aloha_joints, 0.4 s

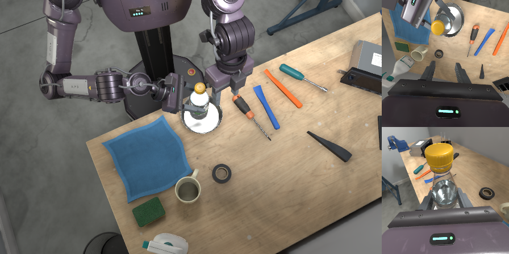R joints 37 28 -37 122 -63 -20 -111, 435 87 171, 26 84 -47, 95 -30 -1, 56. L joints 164 18 -143 105 -47 50 -172, 494 134 319, 21 -4 -98, -32 94 -10, 50. Torso joints 725. Camera 784 -33 1053, -29 7 -95, 24 97 0
[2.868, 0.318, -2.497, 1.829, -0.827, 0.870, -3.008, 0.45, 0.639, 0.494, -0.645, 2.129, -1.101, -0.355, -1.944, 0.50, 0.725]

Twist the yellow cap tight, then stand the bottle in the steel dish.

[2.902, 0.329, -2.555, 1.849, -0.772, 0.830, -3.010, 0.45, 0.658, 0.469, -0.661, 2.083, -1.110, -0.299, -1.996, 0.48, 0.726]
